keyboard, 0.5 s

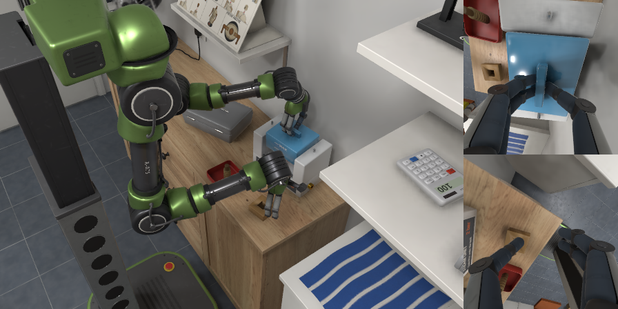R 116 1091 857, -3 100 -6, -34 -7 -94, 54, tips 0 -36 145, 12 36 146, -12 35 146. L 191 1023 1133, -4 100 -3, 74 5 67, 7, tips 0 12 144, 12 -12 146, -12 -12 146. Base. Camera 1232, -1 71 70, 100 2 0

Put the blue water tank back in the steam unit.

R> x1 L> a2 f27 s1 x7 thumb 0 0 1 index 0 1 -1 middle 0 1 0
